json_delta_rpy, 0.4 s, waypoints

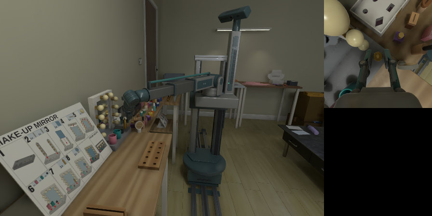R 627 -587 86, -47 -39 -79, -64 77 1, 29. Base. Camera 1605 -189 492, -94 -15 -29, -16 99 1

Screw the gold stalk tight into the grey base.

{"arm": {"position": {"x": -0.3, "y": 0.9, "z": 0.9}, "rotation": {"roll": -0.3, "pitch": -0.2, "yaw": 53.4}}}
